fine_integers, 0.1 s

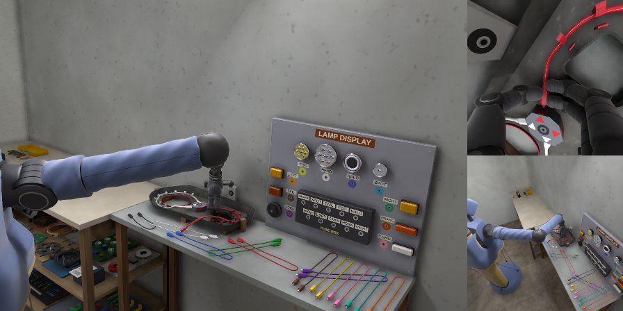R 547 -891 40, 27 -6 -96, -93 22 -28, 4, tips 0 -15 159, 15 11 161, -15 13 161. Base. Camera -1272 -596 832, 94 -19 -28, -19 -98 4
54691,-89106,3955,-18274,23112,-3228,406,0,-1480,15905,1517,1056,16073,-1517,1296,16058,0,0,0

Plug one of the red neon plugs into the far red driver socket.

54704,-89014,3953,-18322,23145,-3303,0,0,381,14672,1517,-534,15067,-1517,-319,15141,-3,-1,2
